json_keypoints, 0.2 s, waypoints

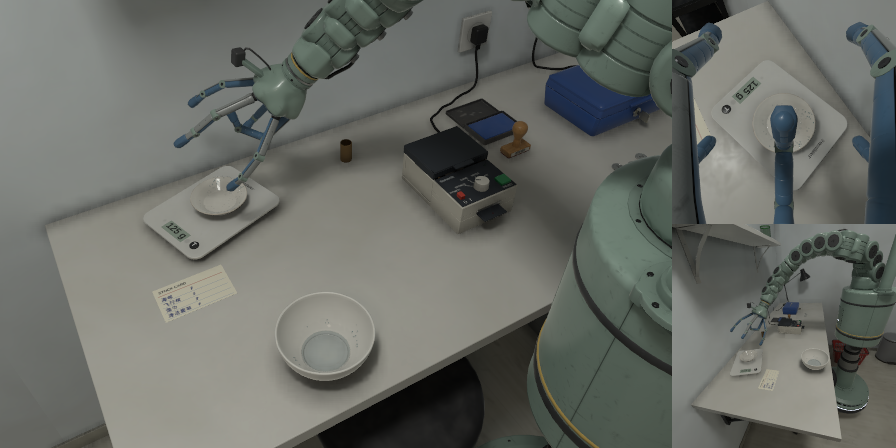R 674 328 156, 34 58 -74, 20 -81 -54, 138, tips 0 -100 192, 95 -31 192, 51 70 192, 23 -32 116, -82 -27 191. Camera -184 576 812, 63 -34 -70, -49 -87 -1
{"arm": {"points": [632.9, 258.0, 244.3, 657.9, 391.9, 198.6, 690.2, 263.3, 112.7], "thumb": [0.0, -100.1, 191.5], "index": [95.1, -30.9, 191.5], "middle": [50.8, 70.0, 191.5], "ring": [22.9, -31.6, 116.3], "little": [-81.8, -26.6, 191.4]}}

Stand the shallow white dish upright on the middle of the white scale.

{"arm": {"points": [630.9, 252.7, 252.4, 655.0, 386.5, 205.8, 687.4, 257.5, 120.4], "index": [95.0, -30.9, 191.6], "middle": [50.6, 70.0, 191.5], "ring": [23.1, -31.4, 116.4], "little": [-82.4, -26.8, 191.3]}}
